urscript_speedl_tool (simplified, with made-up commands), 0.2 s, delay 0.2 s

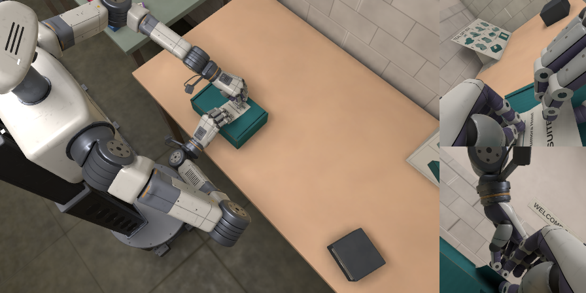R -67 1031 544, 64 45 62, 24 -89 40, 13, tips 15 33 124, 19 62 125, 3 61 125, -12 56 120, -28 63 110. L -8 1043 594, 28 95 -15, -84 32 44, 0, tips 13 -49 121, 22 -50 125, 2 -48 124, -13 -51 122, -27 -53 109. Camera 1933, -7 92 38, 100 7 0

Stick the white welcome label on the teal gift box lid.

right: speedl(in_tool([0.000, 0.000, 0.000, 0.00, 0.00, 0.00]), a=5)
right: rq_move(198)
right: set_thumb([0.000, 0.000, 0.000])
right: set_index([0.000, 0.000, 0.000])
right: set_middle([0.000, 0.000, 0.000])
right: set_ring([0.000, 0.000, 0.000])
right: set_little([0.000, 0.000, 0.000])
left: speedl(in_tool([0.000, 0.000, 0.000, 0.00, 0.00, 0.00]), a=5)
left: rq_move(255)
left: set_thumb([-0.014, 0.082, 0.042])
left: set_index([0.011, -0.046, 0.026])
left: set_middle([-0.005, -0.022, 0.011])
left: set_ring([0.000, 0.000, 0.000])
left: set_little([0.000, 0.000, 0.000])
